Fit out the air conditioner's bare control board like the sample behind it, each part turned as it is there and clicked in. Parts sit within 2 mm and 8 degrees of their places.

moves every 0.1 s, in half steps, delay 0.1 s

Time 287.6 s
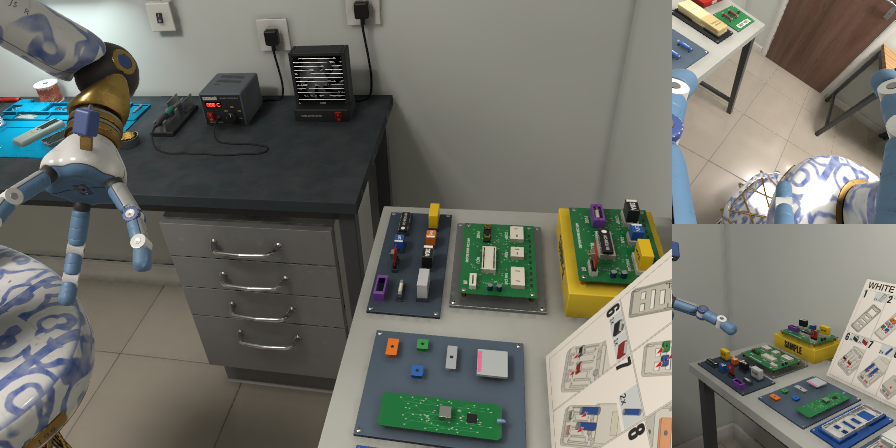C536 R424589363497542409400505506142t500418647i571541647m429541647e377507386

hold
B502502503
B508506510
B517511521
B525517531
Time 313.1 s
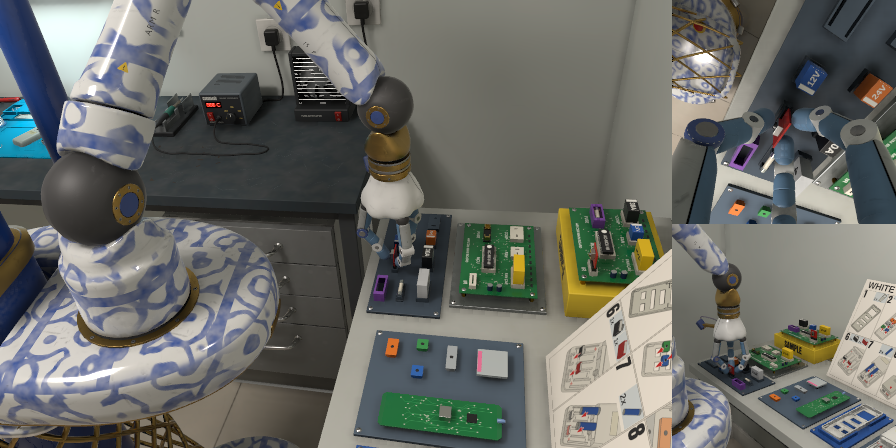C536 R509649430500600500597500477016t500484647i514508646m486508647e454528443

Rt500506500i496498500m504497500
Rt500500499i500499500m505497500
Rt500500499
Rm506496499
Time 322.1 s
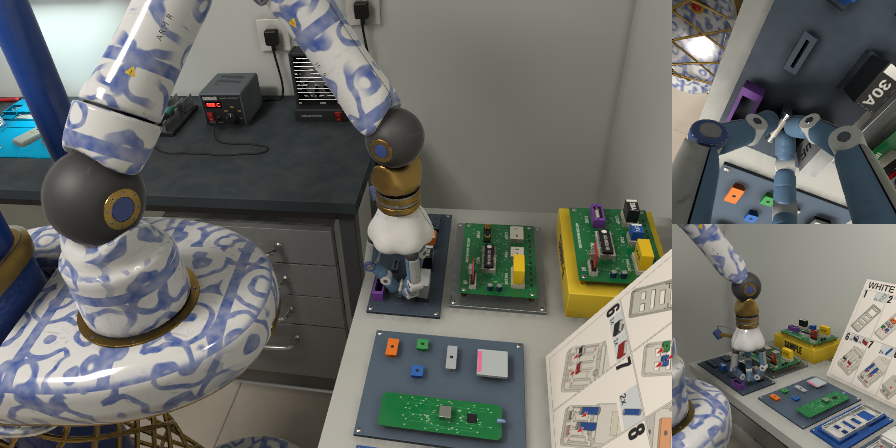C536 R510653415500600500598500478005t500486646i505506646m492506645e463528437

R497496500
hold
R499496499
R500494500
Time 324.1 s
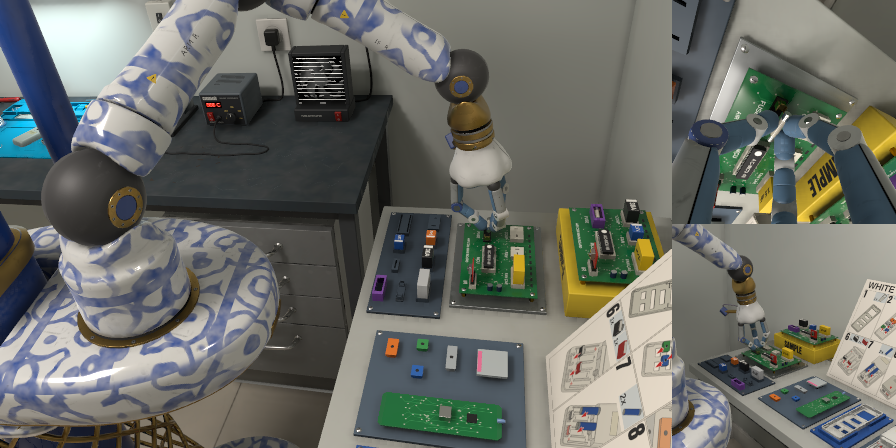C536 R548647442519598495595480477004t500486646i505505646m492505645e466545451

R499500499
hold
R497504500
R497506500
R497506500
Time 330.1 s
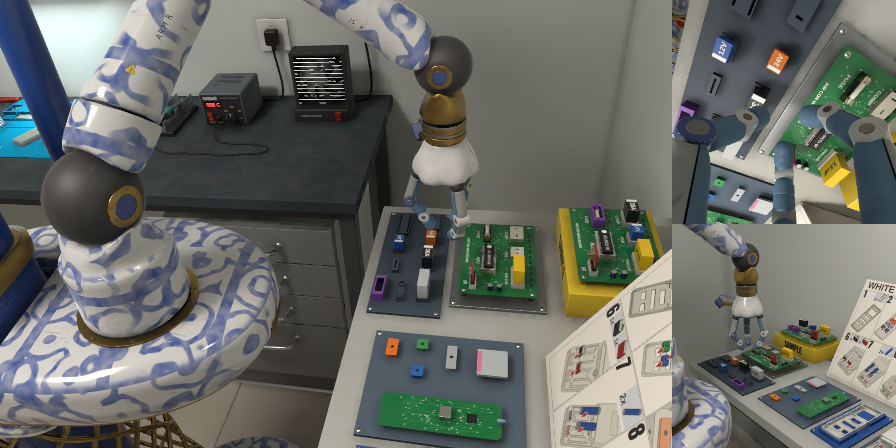C536 R526638431501600501597499477029t500478646i520511647m480512647e459530442

R408524445
R422536452
R447540467
R471536483
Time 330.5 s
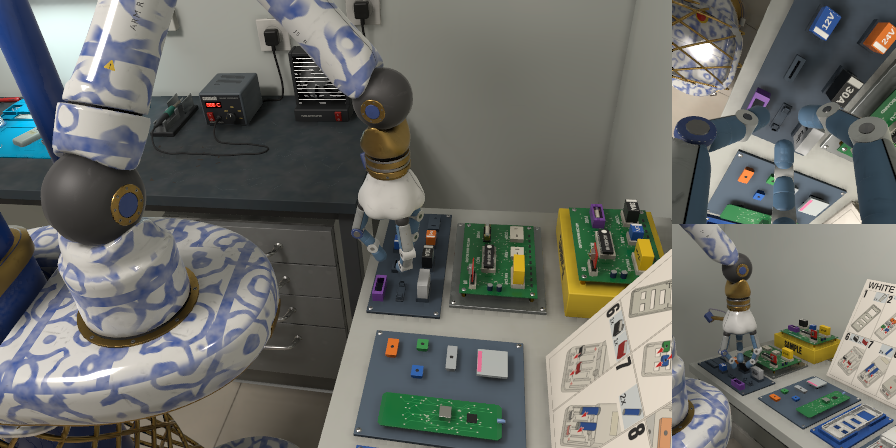C536 R506643419501600501597499477028t500478646i520511646m481511647e452522436

R489522491
R497508497
hold
hold
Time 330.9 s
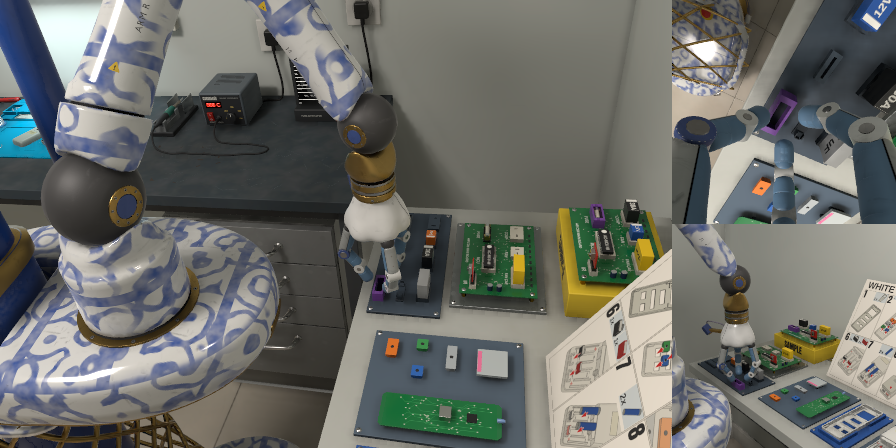C536 R502648417501600500597500477028t500478646i520511646m481511647e455522435

R500506500
R500514500
R501518499
R501516499
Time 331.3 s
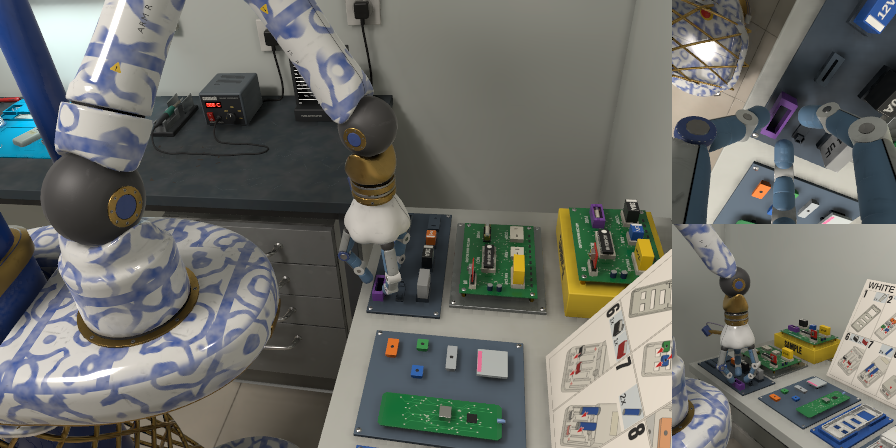C536 R502650417500600500597500477028t500478646i520511646m481511647e456523435

R500512500
hold
R499502499
hold
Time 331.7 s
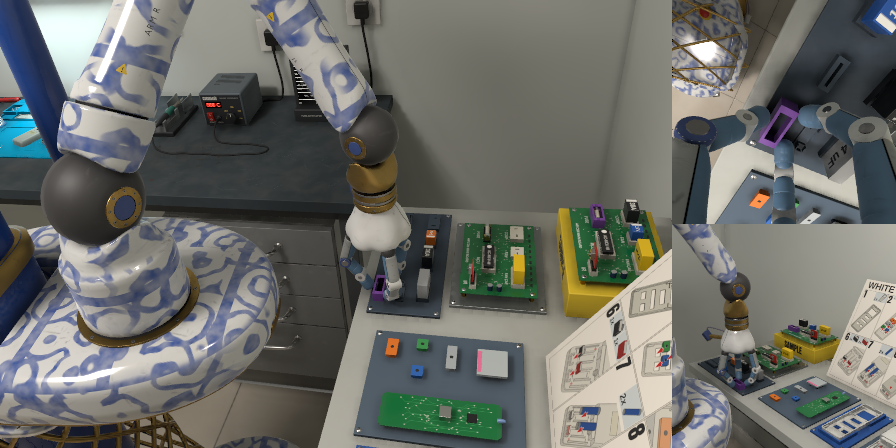C536 R502653417500600500597500477028t500478646i520511646m481511647e458525436

R500500500t500504500i496498500m505497500
hold
Rt500504500i496498500m505497500
Rt500499500i495497500m500500499
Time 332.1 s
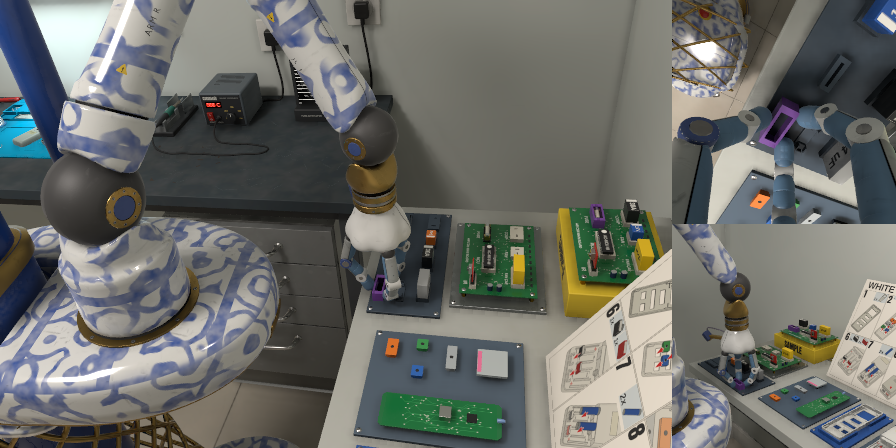C536 R502653417500600500597500477024t500480647i518510647m484510647e458525436

hold
Ri495497499
Ri494496499
Rt500505498i495497497m504497498
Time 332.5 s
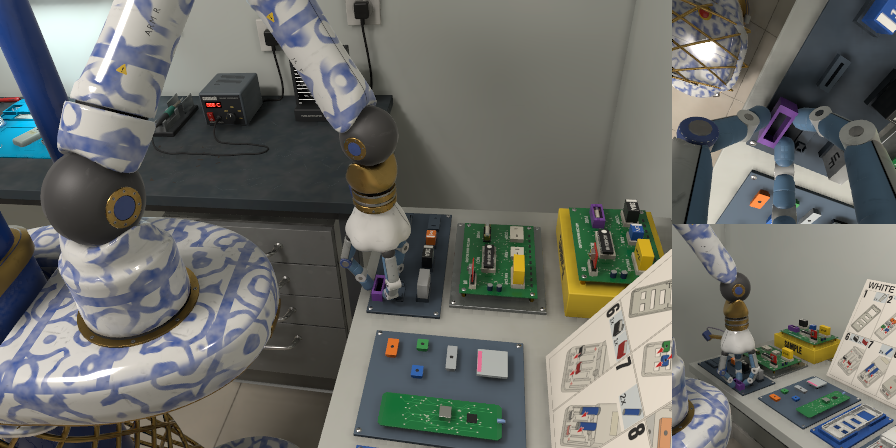C536 R502653417500600500597500477022t500478647i514509647m484510646e458525436

Rt500512495i489493493m512493494
Rt500517492i484489489m518489490
Rt500517492i484488489
Rt500517492i488487491m509491494
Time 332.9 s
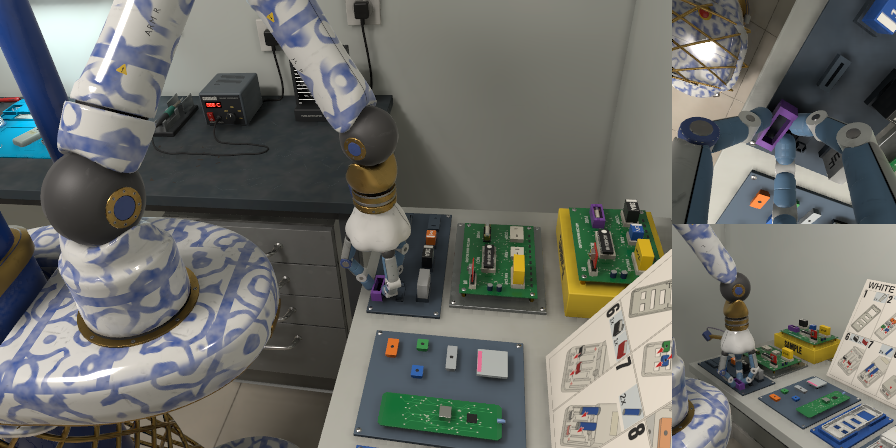C536 R502653417500600500597500477012t500481646i508508645m492507643e458525436

Ri492487493m510491493
Rt500518491i493487493
hold
R503490500t500521489i489484490m512489490
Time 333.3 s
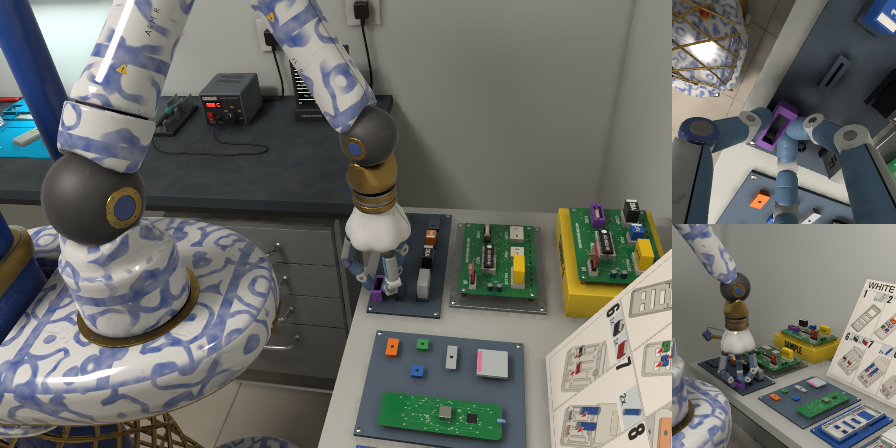C536 R502653417500600500597500477009t500481646i506507644m494507642e458525436

R504472502m513489490e477492504
R522460513
R555462531i489483489
R584470546
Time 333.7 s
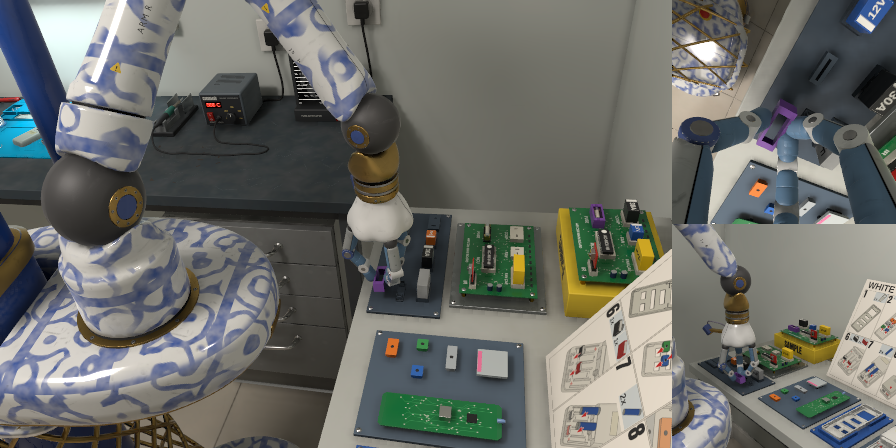C536 R504648418501600501597500477009t500481646i506507644m495507642e455523436

R596482553i490482489
R599490554
R602496554e549558528
R602502554
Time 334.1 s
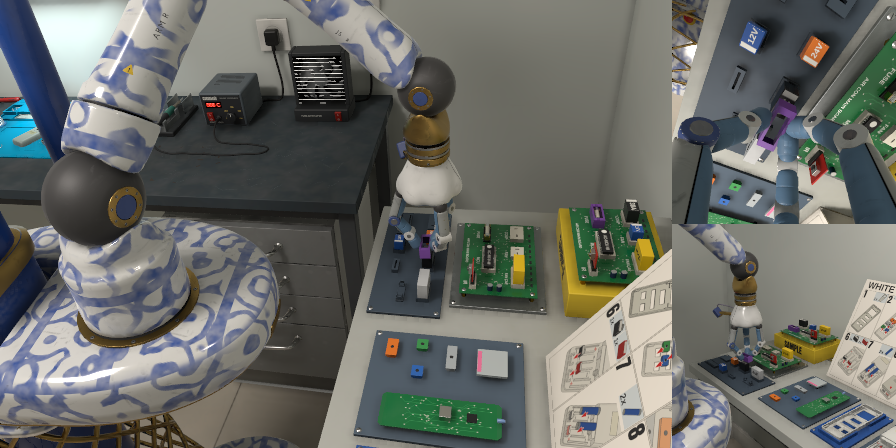C536 R524643429500600500597500477009t500481646i506506644m495507642e461532442

R595508552t499521489i491481490
R577512541
R552518528
R529518514
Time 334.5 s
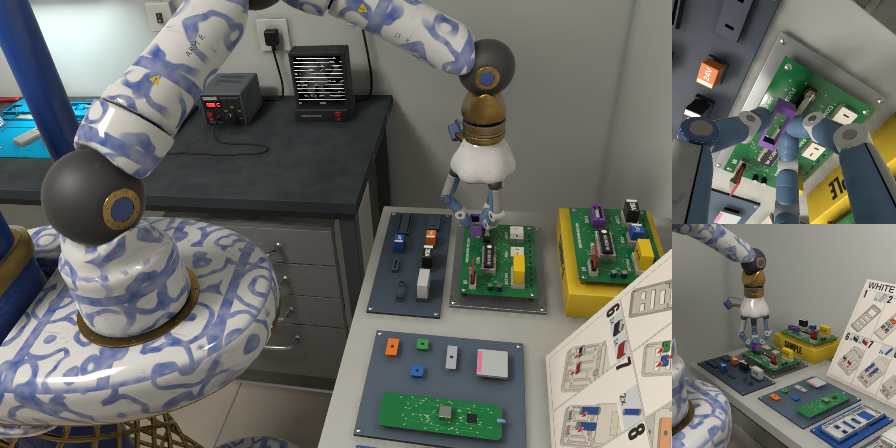C536 R544644439500600499597500477009t500480646i507506644m496507642e472545446

hold
R501502501
hold
Rt499521489i491482490m510488491
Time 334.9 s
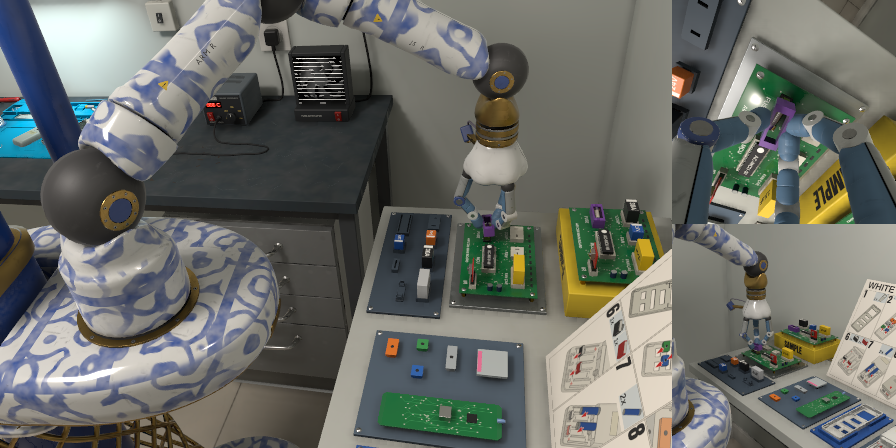C536 R548646441500600500597500477009t500480646i508506645m497507642e475548446

R499502499506506497500
R496508496515518492500
R496512493516520491500t499522489i492482491
R497510497509512495500t499522489
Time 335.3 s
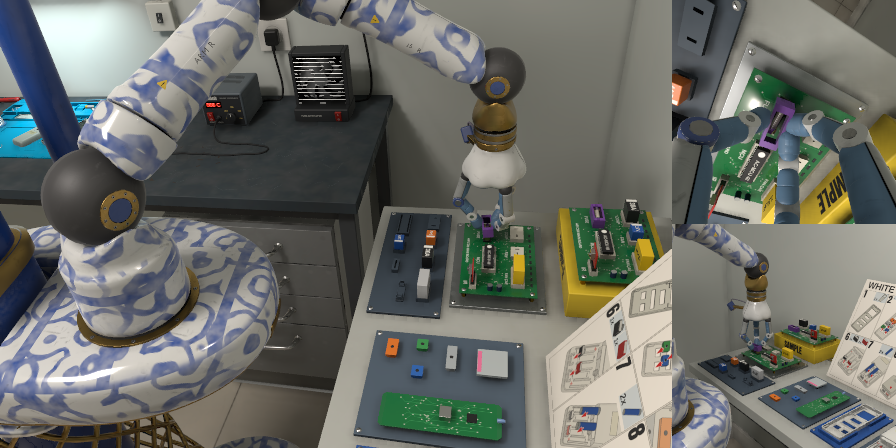C536 R548647441503600505596498471009t500480646i508505645m497507642e474546445

R500506500t499522489
R501504501t499522488m508487491
R503502500
R504500502
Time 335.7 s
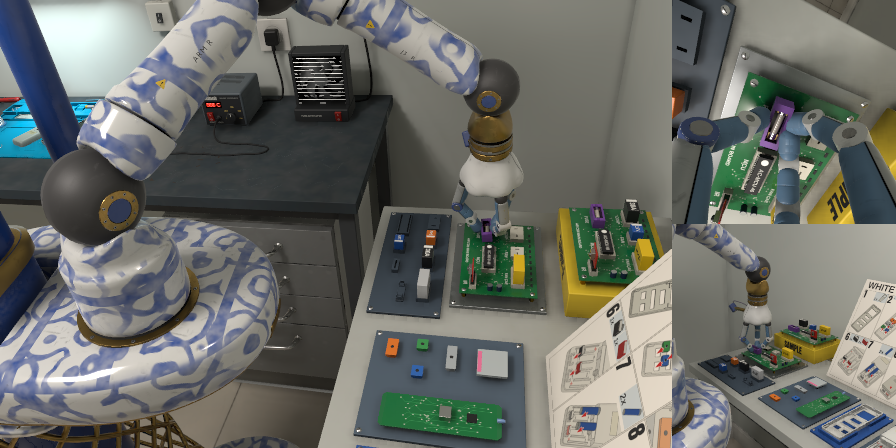C536 R548649441506599508594497465009t500480646i509505645m498507641e475545444

R504500502500500503500
R503500500500500506500t499522488i493483491
R503502500500500508500
R501504499499500511500
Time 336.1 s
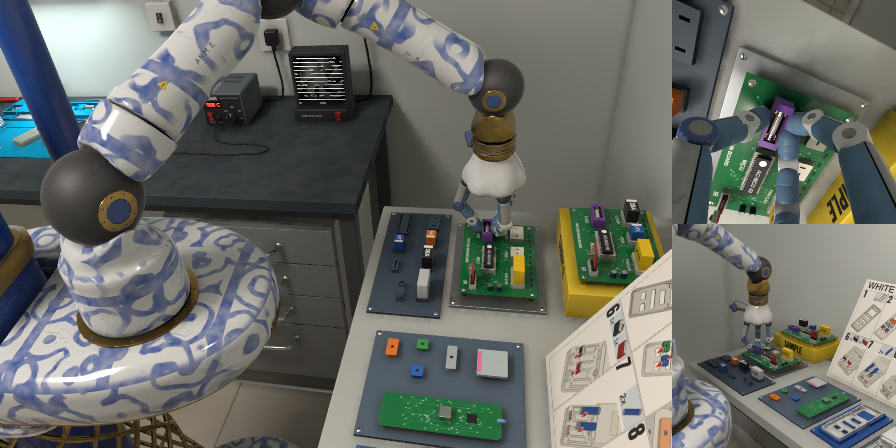C536 R548649441503600508594500465009t500480646i509505645m497506641e476547444

R501506499500498508500
R500508500t499523488i493484492m507486491
R499512501e501512507
R500516500
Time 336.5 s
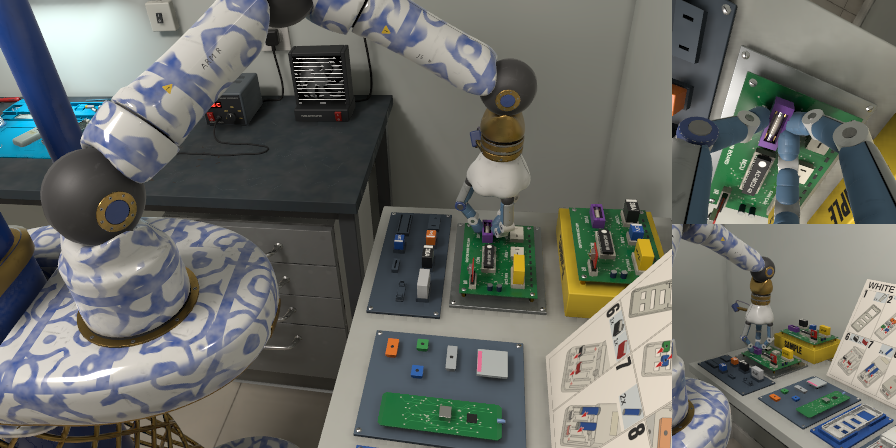C536 R548650441498600508594505466009t500480646i509505645m498506641e478549443

R500520500
R499522501
R499524501t500521490i480489486m509490492
hold
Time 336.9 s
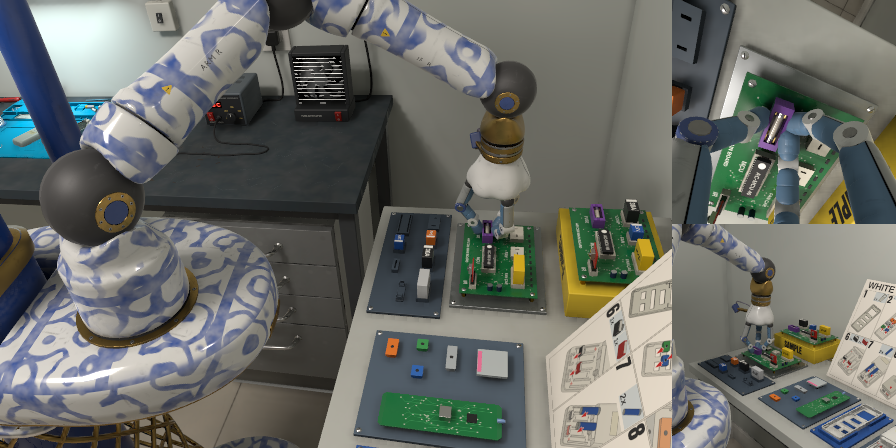C536 R548650441498600508594505466008t500480646i509505644m498506641e479550443

hold
hold
R500514500t500515494i485491490m507492494
R500506500t500505498i495497497m503497498
R501504499t500499500i501500500m500499500
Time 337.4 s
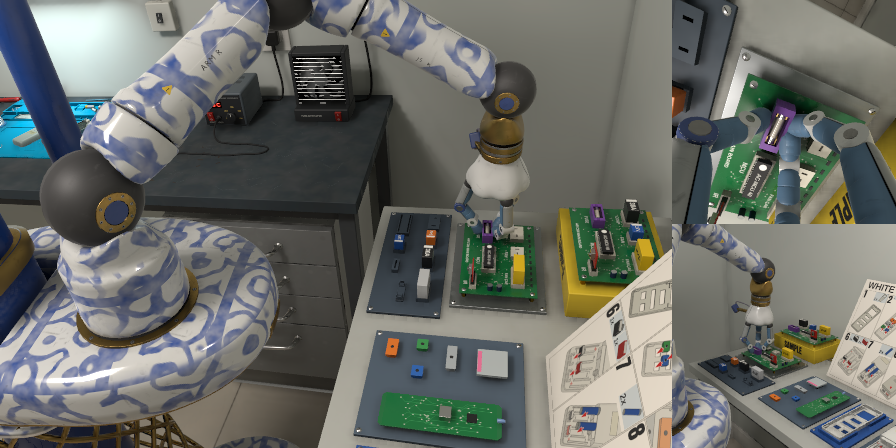C536 R548650441498600508594505466009t500481645i508506644m497508641e478550443

R501500499t500499500i501500500m499500500
R500484500t500499500i501501500m498500500
R497468500500496500500t500499500i501501500m498501500
R482460500499476499500t500495500i505503500m493503501
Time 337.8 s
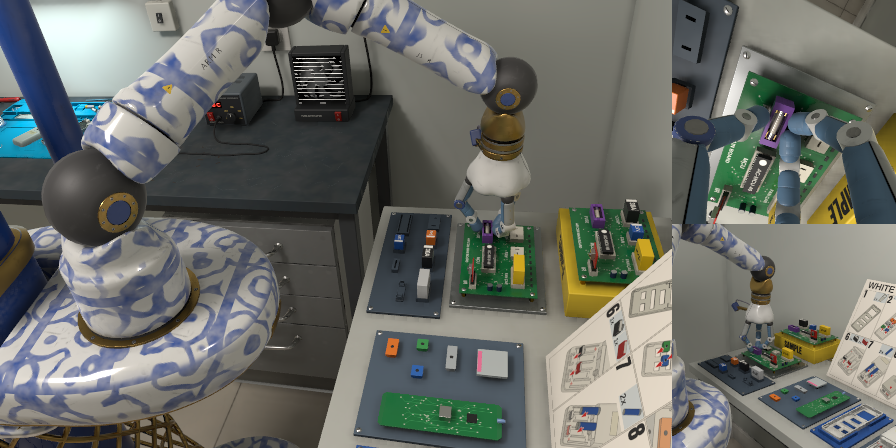C536 R548648441498600508594505467013t500478646i510507645m496508641e478549443

R462462502496452498500t500500501i505502501m492501503
R448472501496436498500t500502500i505502501m491501504e463458501
R445484501496428498500t500505500i504501501m493500504
R446492500496426498500t500503500m495500503
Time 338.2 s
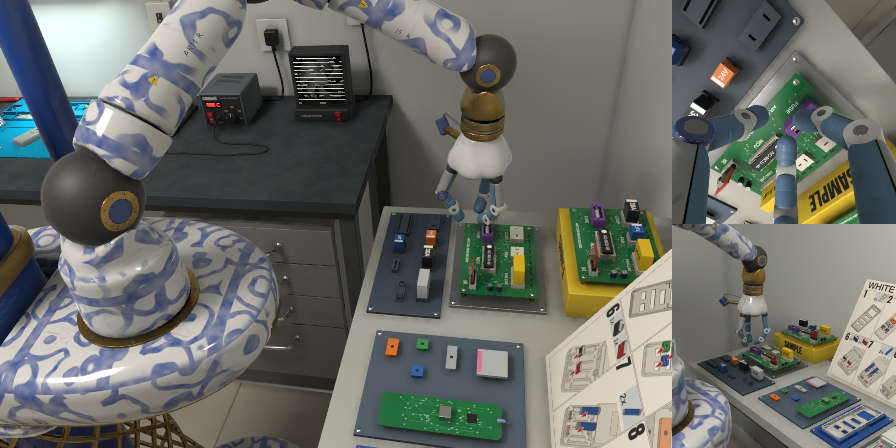C536 R539641441497600505600503504022t500478646i515509646m487510644e472541442

R443496500496426498500i502501501
R442498501499428499500m498500501
R443500503499428499500e467466487
R445504501497428497500e470468487
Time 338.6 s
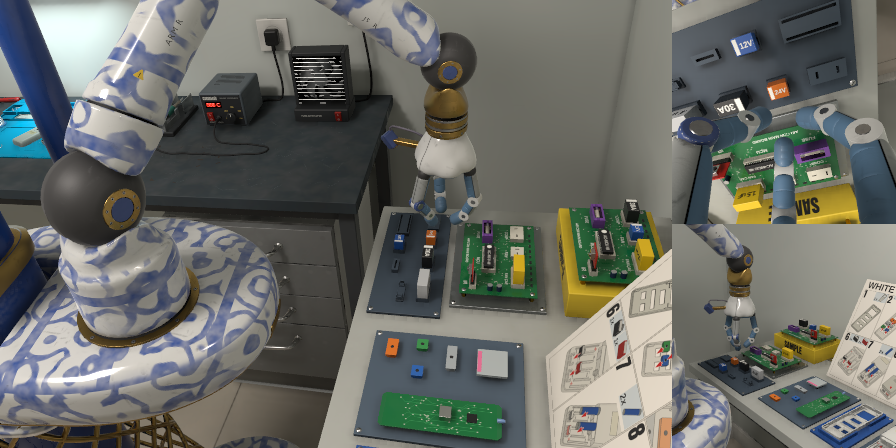C536 R527641441497600502583501556024t500480646i517510647m483510647e464531439

R445508501497428497500e473468482
R448510499500430497500e478472479
R450514499500436497500
R463520501499454499500
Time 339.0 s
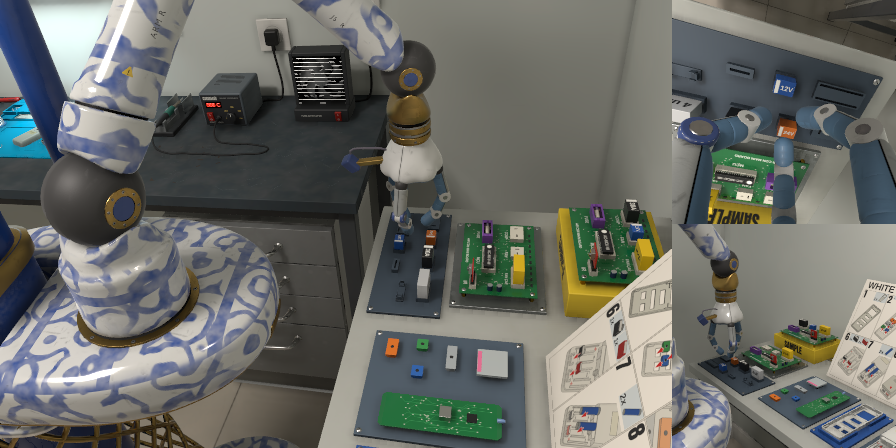C536 R515643441500600500542500591024t500480646i518510647m483510647e458524436

R476522500500470500500
R489514499500484500500
R497504500
hold
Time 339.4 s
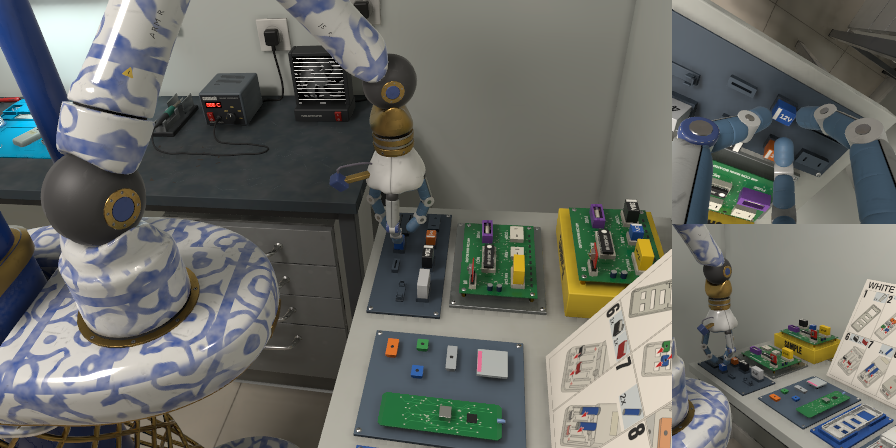C536 R511646441500600500523500597024t500480646i518510647m483510647e457523434

hold
R497508497
R496518496
R497520497
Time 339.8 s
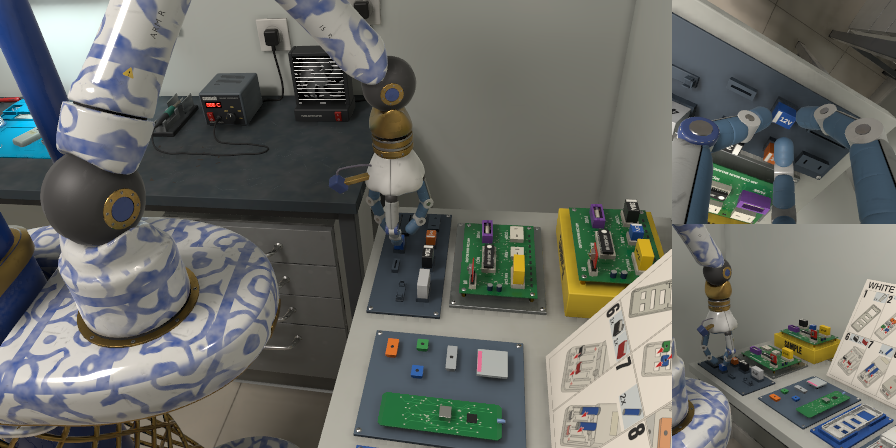C536 R510648441500600500523500597024t500480646i518510647m483510647e458523434

R500518500
R500514500
R500508500
hold
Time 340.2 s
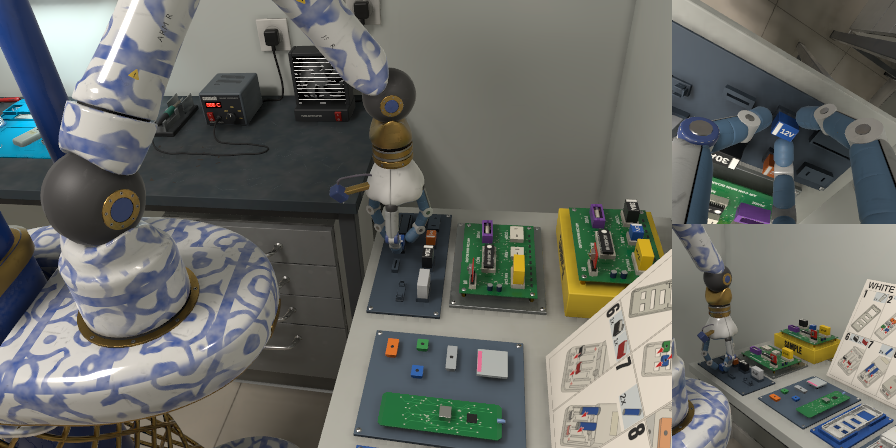C536 R510651441500600500523500597024t500480646i518510647m483510647e460525435

R500500500
Rt500502500i498498500m503499500
Rt500505500i496497500m505497500
Ri495497500
Rt500505500i495498500m505497500
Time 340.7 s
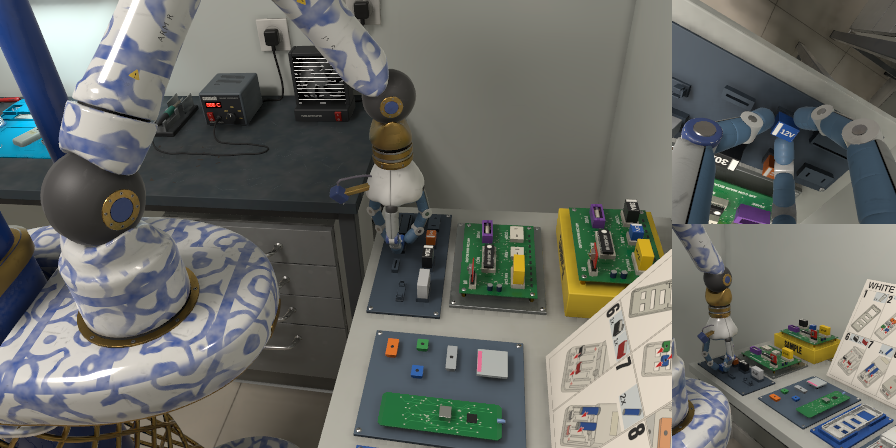C536 R510651441500600500523500597018t500483646i515508647m485508647e460525435

Rt500501500i499500499m502499499
Rt500506497i491495495m510495494
Rt500512494i483491490m518490489
Rt500517491i478488486m522487485
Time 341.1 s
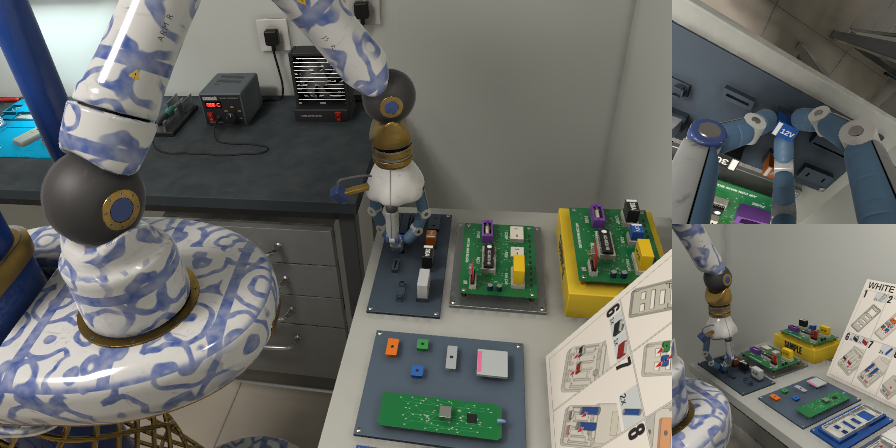C536 R510651441500600500523500597014t500485646i514507646m487507647e460525435

hold
Rt500512493i482491489m518490489
Rt500510495i486493492m515492491
hold
hold
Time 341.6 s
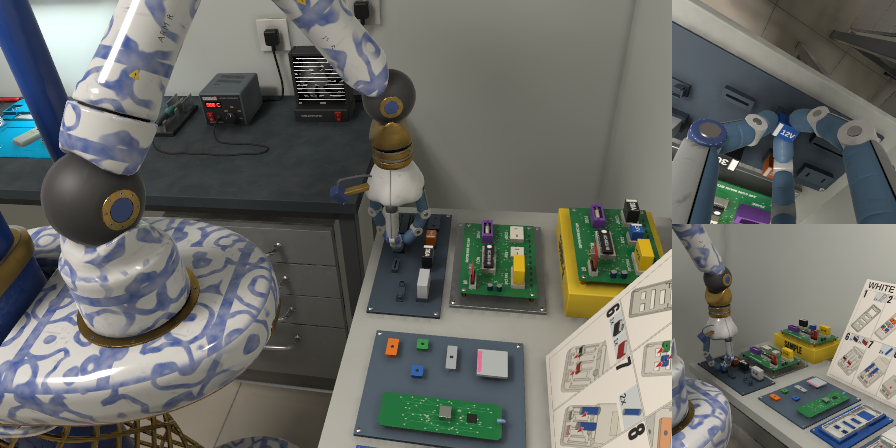C536 R510651441500600500523500597012t500486646i513507646m487507646e460525435

R501482499500504500500t500513493i482490489m519490488
R504466499500510500500t500514493i481490488m520490488
R514466495500532500500t500514492m520490487
R527476492501554501500
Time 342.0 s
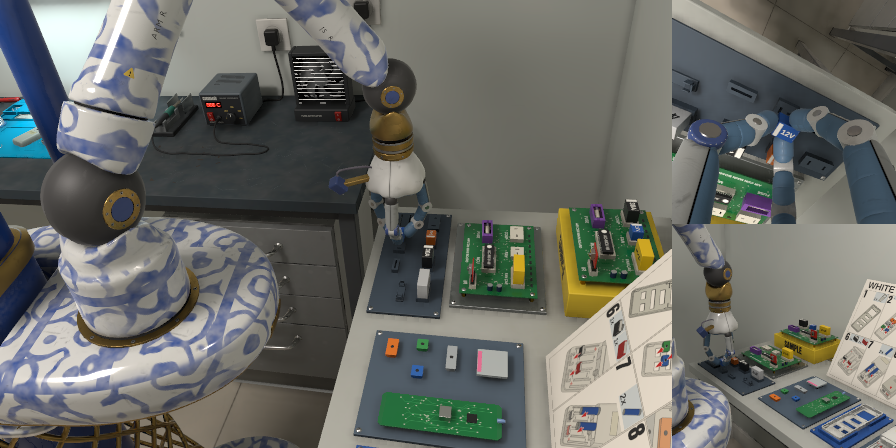C536 R511647441500600500529500596012t500486646i513507646m488507646e458523434

R535484491501568501500t500515492i479489487m522489486e502514520
R536490489500572500500t500517491i476488484m524487484
R536492489500572500500t500519489i474486481m526486481
R537494488500574500500t500520488i473486480m528485480
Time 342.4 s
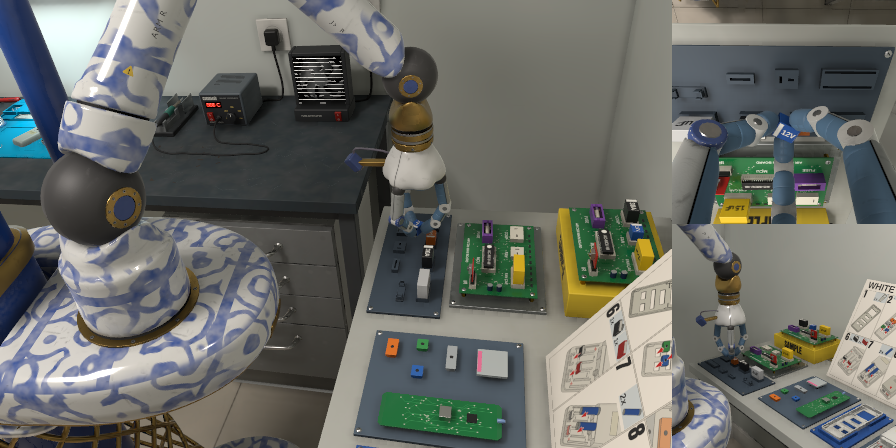C536 R518644439500600500572500569012t500487645i513507646m488507646e458526437

R537494488500574500500
R536496489500574500500e513528523
R535496488500574500500e514530525
R536498489500572500500e516530521
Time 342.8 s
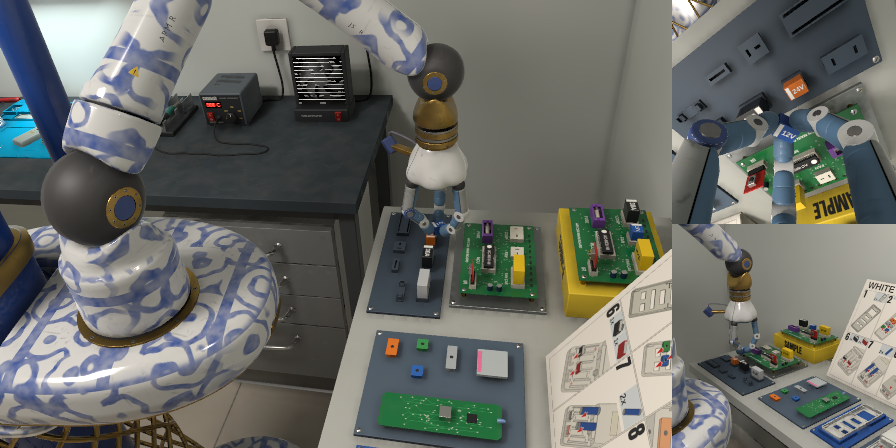C536 R527642436500600500598500519011t500487645i513507646m488507646e461531442

R536498489500574500500e518530517
R537498488500574500500e518532517
R536500489501574499500
R536500489501574499500
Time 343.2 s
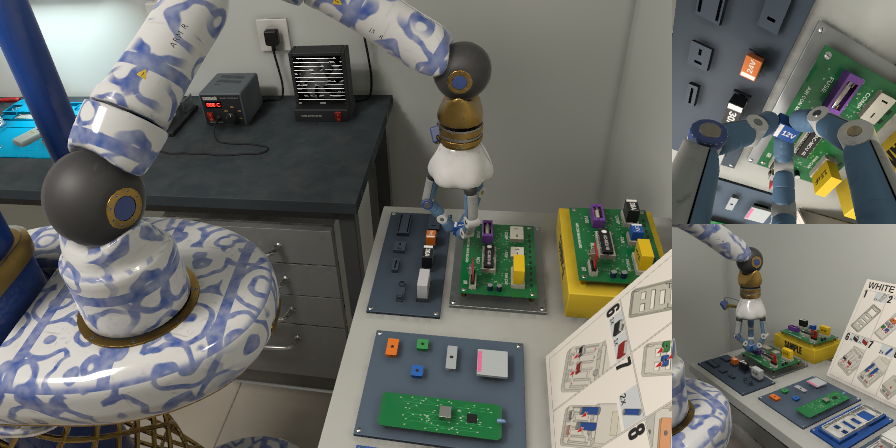C536 R535642434499600500593501464011t500487645i513507646m488507646e465538446

R537500488500574500500
R536500489500572500500
R535502491500572500500e521536511
R535502488500574500500e522538510
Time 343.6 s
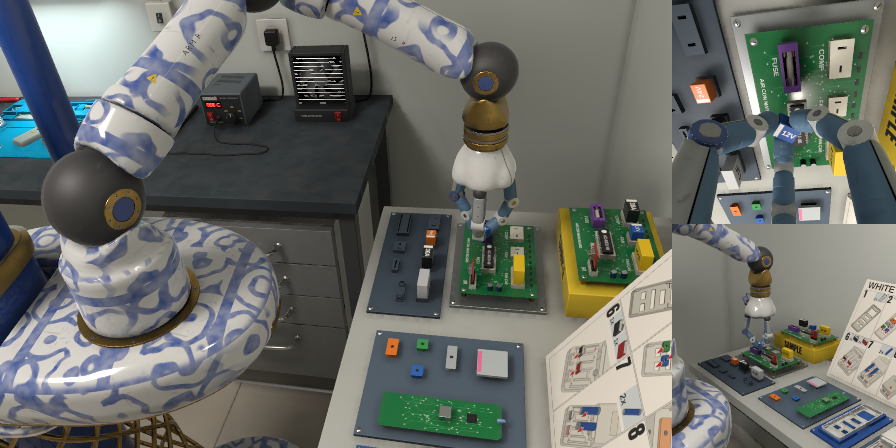C536 R543642432499600500560501420011t500487645i513507646m488507646e470545447

R536504489500574500500e522536504
R536506489500574500500e524536500
R533506489500570497500e524532497
R532508490500564497500e521530497
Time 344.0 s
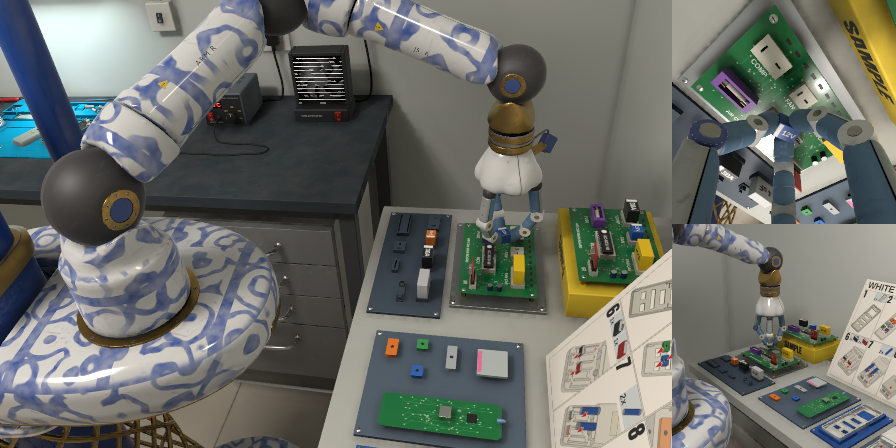C536 R551643429499600500508500400011t500487645i513507646m488507646e476553448

R523512493500548500500t500519489i472487481m528486480
R514516495500530500500
Rt500517490i475489483m525487482
R500502500501502499500t500513493i480491487m521490487
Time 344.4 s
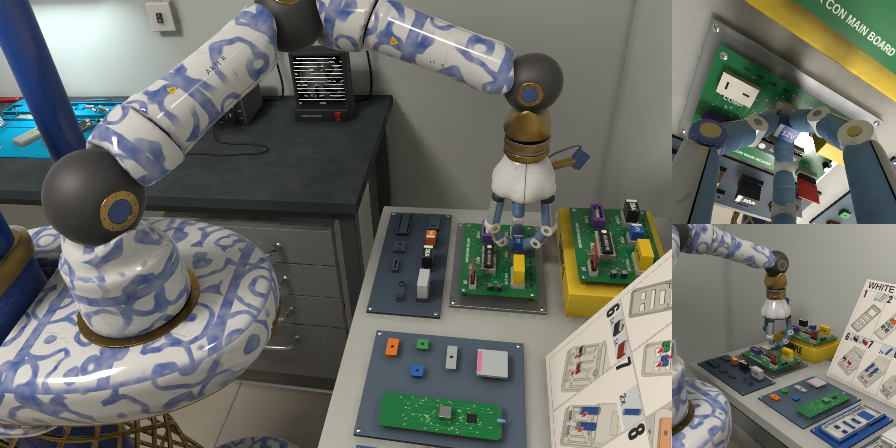C536 R555646428500600500477500403011t500487645i513507646m488507646e480559448

hold
hold
R501498501t500513493
R503500503500502500500
R501504501
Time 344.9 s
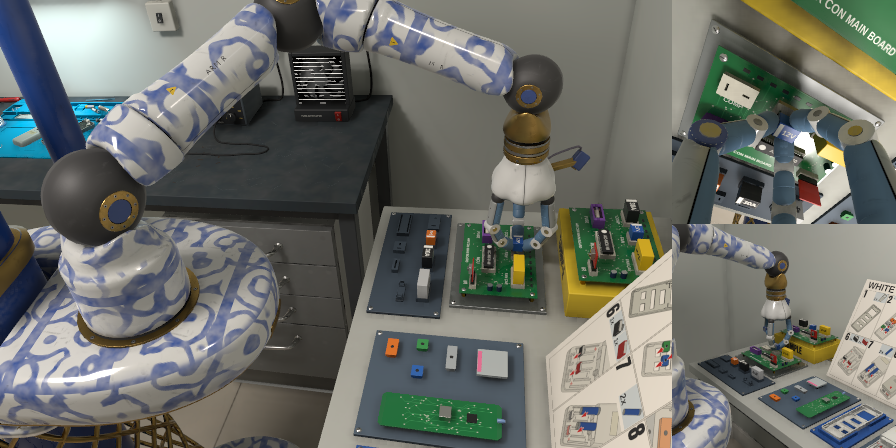C536 R555646428500600500477500403012t500487645i513507646m488507646e480559447

R500506500
R500508500
R500510500
R500514500t500514493i478491487m522490486
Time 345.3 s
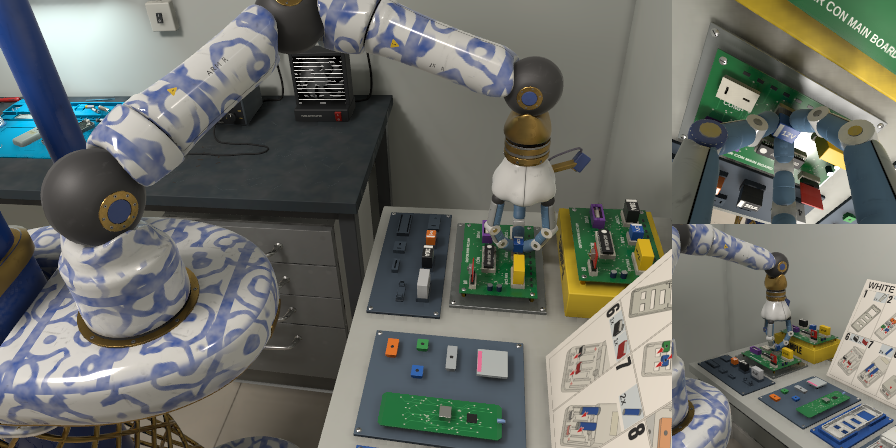C536 R555647428500600500476500403012t500487645i513507646m488507646e480560447

R500516500t500516491i475489484m525488483
R500520500t500518490i473488482m527487481
R500524500t500519489i472487481m528486480
R500526500i474485481m527484480
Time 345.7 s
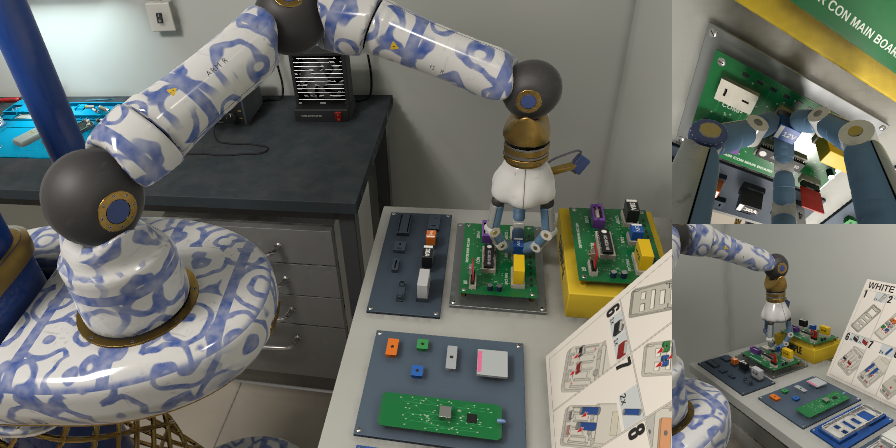C536 R555648428500600500476500403011t500488645i513507645m488507646e481560448

R500528500
hold
hold
R500514500t500515492i479489487m521488487
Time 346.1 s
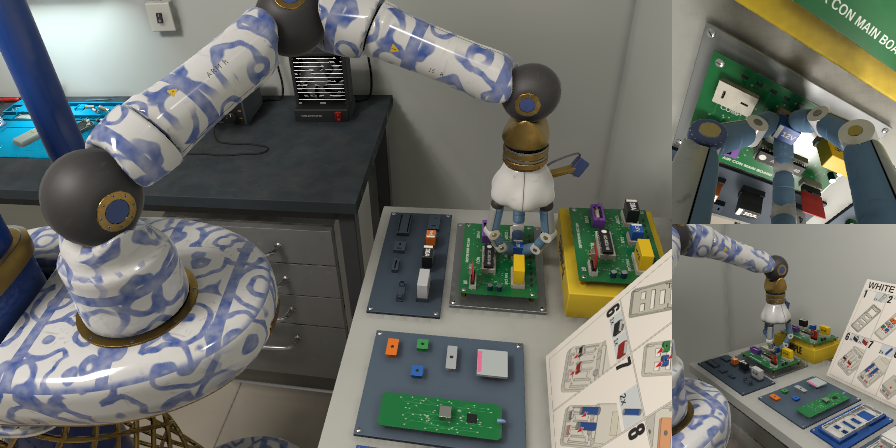C536 R555649428501600500476500403011t500487645i513506645m488506645e481561448

R500506500t500505498i493496497m508496497
R500504500t500499500i500500501m500501500
R500500500t500499500i501500500m500501500
R500484500t500499499i501501499m499501499
